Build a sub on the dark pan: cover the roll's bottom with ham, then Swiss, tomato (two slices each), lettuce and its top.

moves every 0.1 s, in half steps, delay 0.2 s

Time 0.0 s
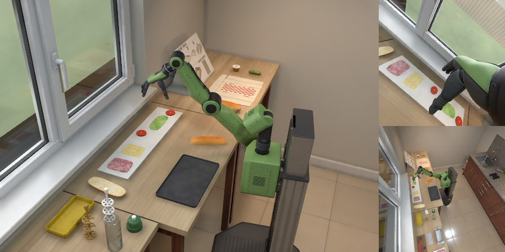C533 R467743686500600500402500522096t515488623i521606624m504606625r487607622e536751683

hold
R500498500
R500490500e500490500
R500478500e498480501
R500468500e498470501
R500460500e504456499
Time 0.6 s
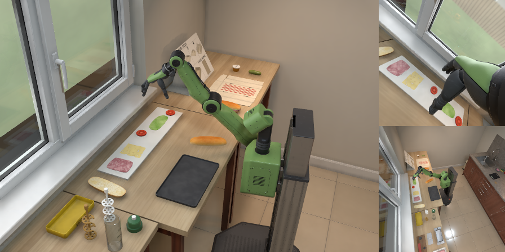C533 R467742686500600500402500522096t515488623i521606624m504606625r487607622e537750683

R500450500e514442497
R499442498e523428493
R499444498e516436496
R499448498e507446497
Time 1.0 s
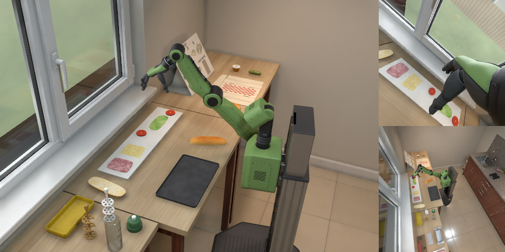C533 R467733686500600500402500522096t515488623i521606624m504606625r487607622e538742683

R498450501e504450499
R498450501e502452499
R500450500e500454500
R497452499e498456501
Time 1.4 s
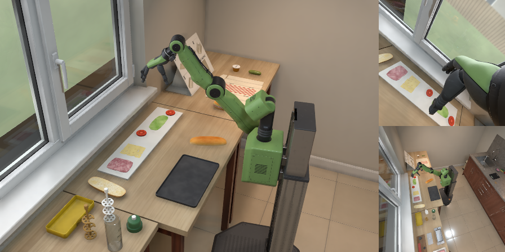C533 R467722686500600501403500522096t515488623i521606624m504606625r487607622e540729683

R497454499e498456501
R498450501e504450499
R500450500e504450499
R500450500e500452500
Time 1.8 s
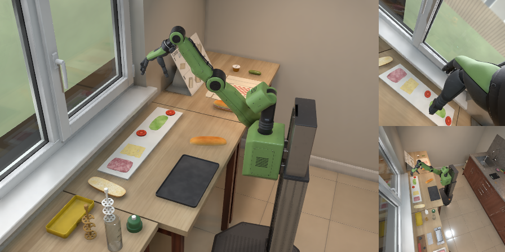C533 R467712686500600501403500522096t515488623i521606624m504606625r487607622e540720683

R499450498e502452499
R497452499e498456501
R500450500e502452499
R498452501e500454500
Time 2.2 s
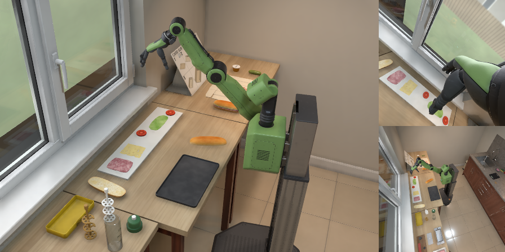C533 R467702686500600501403499522096t515488623i521606624m504606625r487607622e540709683

R500450500e502452499
R498452501e498456501
R500454500e494460502
R500462500e478478504
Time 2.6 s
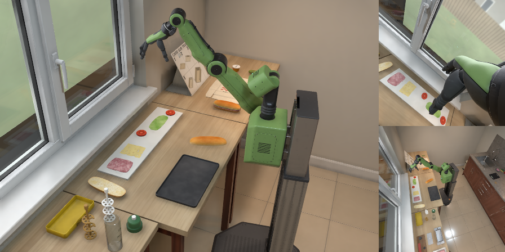C533 R467693686500600501403499522096t515488623i521606624m504606625r487607622e540699683

R497472499e478486504
R498484501e488490502
R500494500
hold
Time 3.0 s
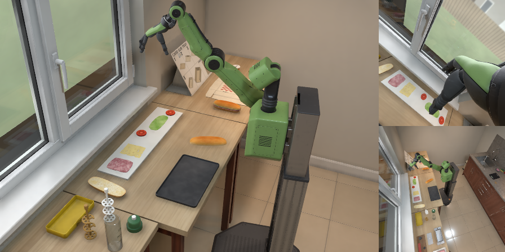C533 R467685686500600500402500522096t515488623i521606624m504606625r487607622e537694683

hold
hold
hold
R502492499e502492499
R502484499e502482499
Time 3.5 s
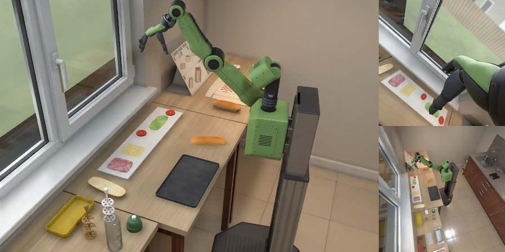C533 R467685686500600500402500522096t515488623i521606624m504606625r487607622e536693683

R500472500e502472499
R499464498e500464500
R499454498e507450497
R500446500e519434495
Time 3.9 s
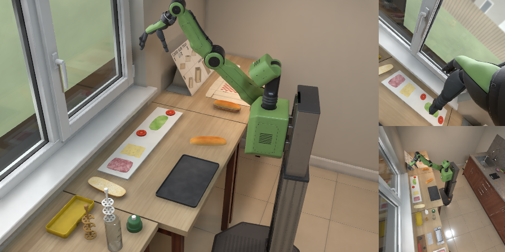C533 R467681686500600500402500522096t515488623i521606624m504606625r487607622e537690683

R500440500e524428495
R500444500e516438496
R498450501e502452499
R496452500e502452499
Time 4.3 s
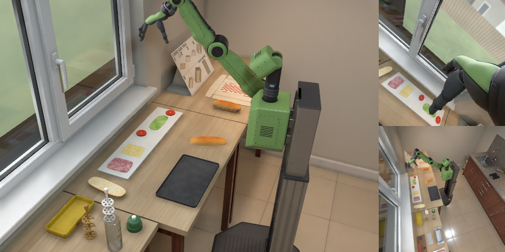C533 R468670686499600501403499522096t515488623i521606624m504606625r487607622e539677683

R497452499e502452499
R500450500e500454500
R502450499e498456501
R500452500e498456501
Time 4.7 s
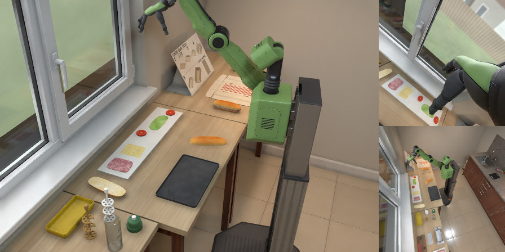C533 R467660686500600501403500522096t515488623i521606624m504606625r487607622e540667682

R497450499e504450499
R497450499e504450499
R500452500e500454500
R500452500e500454500
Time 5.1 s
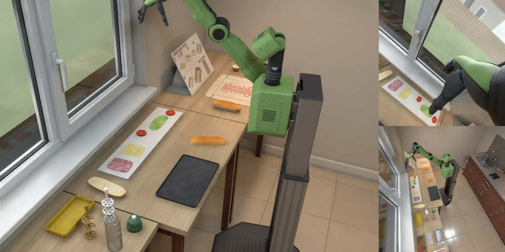C533 R467650686499600501403499522096t515488623i521606624m504606625r487607622e540657683

R498450501e502452499
R498450501e500454500
R500452500e500456500
R500452500e500454500
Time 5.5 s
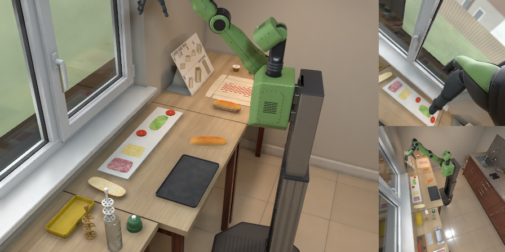C533 R467641686500600501403499522096t515488623i521606624m504606625r487607622e540647683

R499452498e500454500
R499458498e488466502
R497466499e474484505
R498478501e482490504
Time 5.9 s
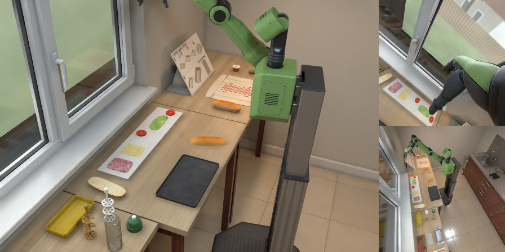C533 R467630686500600500402500522096t515488623i521606624m504606625r487607622e540637683

R498490501e494492502
hold
hold
hold
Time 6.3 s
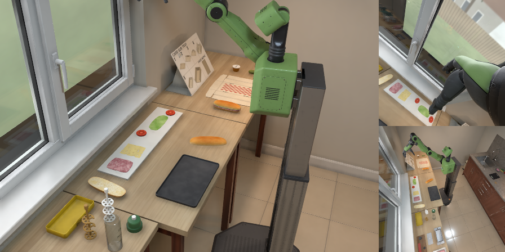C533 R467626686500600500402500522096t515488623i521606624m504606625r487607622e536634683

B500500504
B500500510
B500500518
B500500525
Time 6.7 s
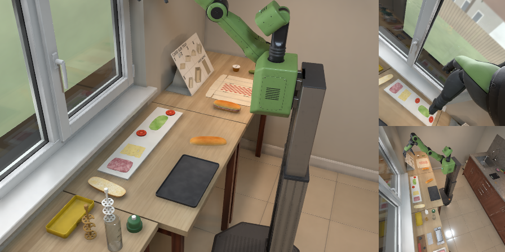C533 R467626686500600500402500522096t515488623i521606624m504606625r487607622e536634683

B500500532
B500500539
B500500545
B500500551
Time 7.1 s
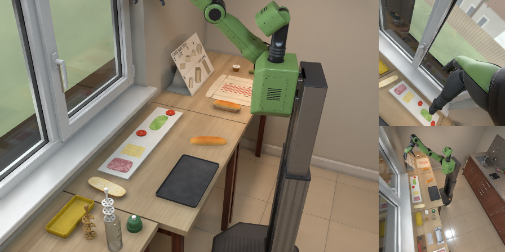C533 R464626676500600500401500515096t515488623i521606624m504606625r487607622e533635678

R500500496 B500500557
B500500562
B500500568
B500500572
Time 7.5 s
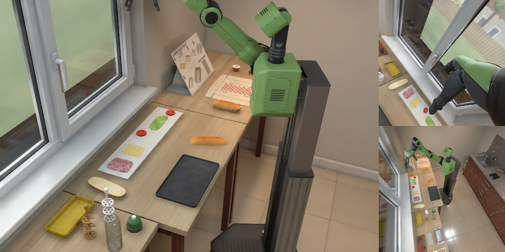C533 R459626652500600500400500499096t515488623i521606624m504606625r487607622e528635667

B500500575
B500500579
B500500582
B500500586
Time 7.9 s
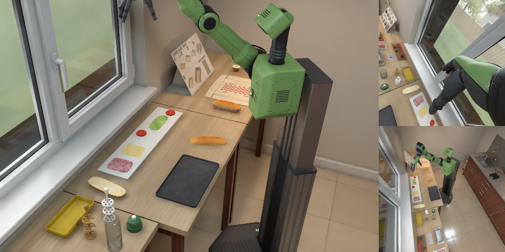C533 R459626620500600500403500478096t515488623i521606624m504606625r487607622e523635650

R501498497 B500500587
B500500588
B500500589
B500500590
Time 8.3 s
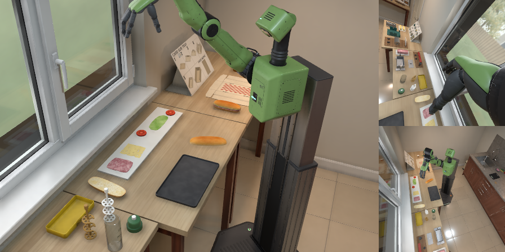C533 R467626584500600500411500455096t515488623i521606624m504606625r487607622e522634629

B500500589
B500500588
B500500586
B500500584
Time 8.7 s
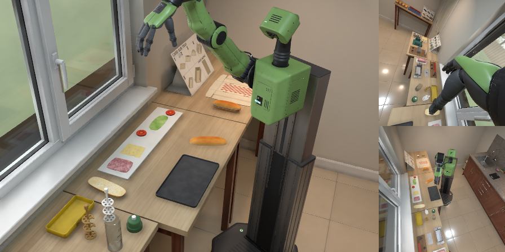C533 R482626554500600500423500436096t515488623i521606624m504606625r487607622e527634608

B500500581
B500500578
B500500574
B500500570
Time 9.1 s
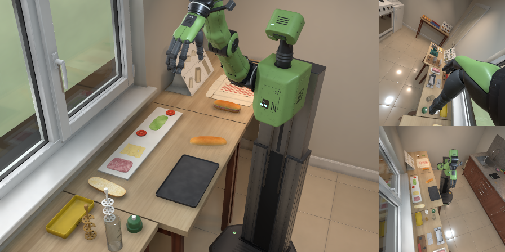C533 R505626526500600500441500419096t515488623i521606624m504606625r487607622e536634589

B500500565
B500500559
R499500503 B500500554
B500500548
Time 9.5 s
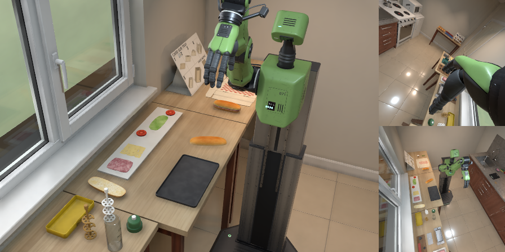C533 R533626506500600500461500408096t515488623i521606624m504606625r487607622e546634575

B500500542
R498500501 B500500535
B500500528
B500500521
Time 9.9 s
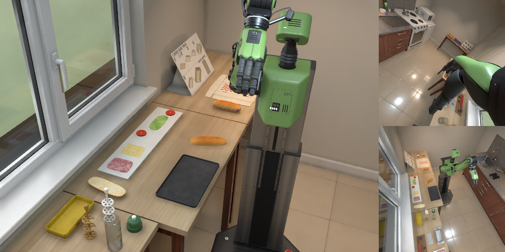C533 R550626497500600500473500404096t515488623i521606624m504606625r487607622e555634567

B500500514
R496500501 B500500507
B503500502
B511500500
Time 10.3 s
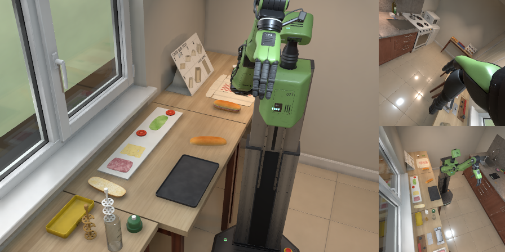C533 R558626494500600500479500402096t515488623i521606624m504606625r487607622e560634564

B521500499
B532500499
B541500499
B550500499
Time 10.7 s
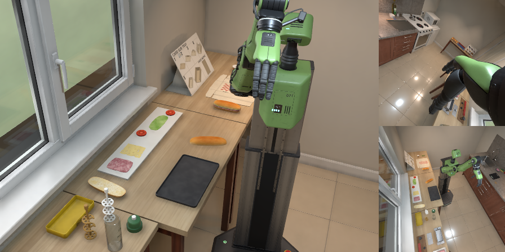C533 R557625490500600499479499402096t515488623i521606624m504606625r487607622e559634559

B557500499
B563500499
B567500500
B570500500
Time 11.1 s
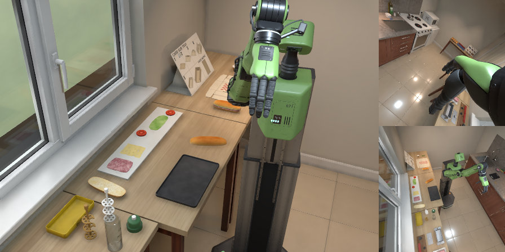C533 R552626471500600500479500402096t515488623i521606624m504606625r487607622e555635540

B572500499
B572500499
B570500499
B567500499
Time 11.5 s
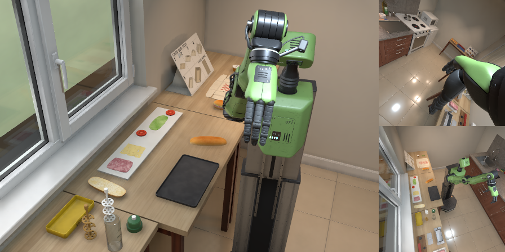C533 R545626439500600500478500402096t515488623i521606624m504606625r487607622e549635512

B563500499
B557500499
B549500500
B541500500
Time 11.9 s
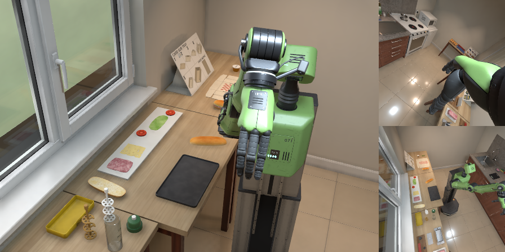C533 R539626413500600500478500402096t515488623i521606624m504606625r487607622e542635485

B532500500
B522500500
B511500500
B503500495
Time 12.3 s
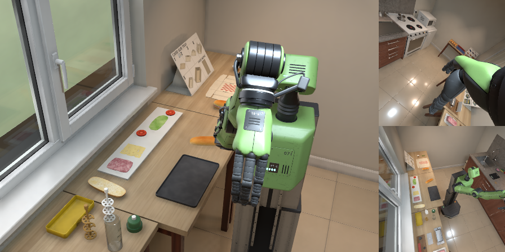C533 R536627398500600500478500402096t515488623i521606624m504606625r487607622e538635468

B500500483
B500500466
R496498501 B500500450
R491500499 B500500438
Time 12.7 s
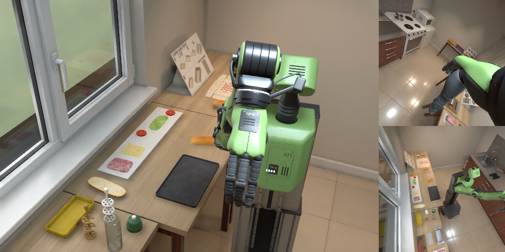C533 R531626398500600500475500403096t515488623i521606624m504606625r487607622e537634466

B500500430
B500500427
B500500430
B500500436
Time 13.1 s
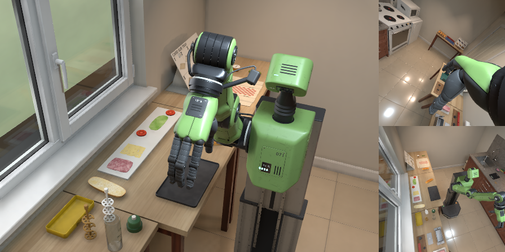C533 R510626407500600500461500408096t515488623i521606624m504606625r487607622e525634475

B500500447
B500500461
R503502497 B500500479
R505500496
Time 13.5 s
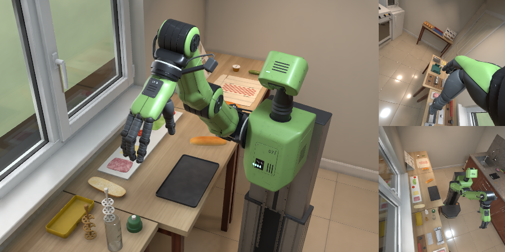C533 R486626426500600500443500418096t515488623i521606624m504606625r487607622e515634487

R506500493
hold
hold
hold
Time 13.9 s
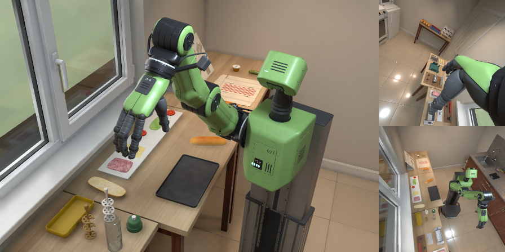C533 R483626428500600500441500419096t515488623i521606624m504606625r487607622e513635490

hold
R500500500
Ri501500500r500492501
Ri502500500m501500500r500462496
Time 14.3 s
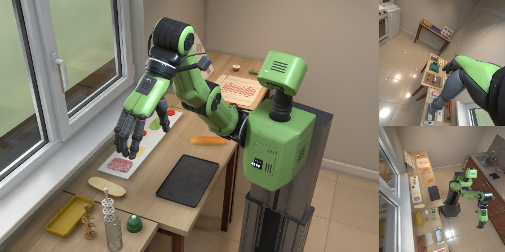C533 R484626428500600500441500419096t515488623i521606624m504606625r487607622e514634490

Rm502500500r502437471
Ri502500500r502447450
Rr503474455
Rr501496474
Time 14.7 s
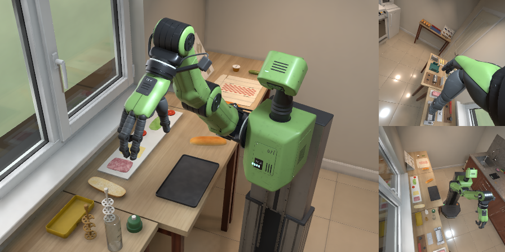C533 R484626427500600500441500419096t515488623i523605624m505606625r488552605e514634490

hold
Rr500501495
R486504497496498501500t500502501i500496501m500499500
R460514491489498504500t500511503i499492503m500494501r500500497
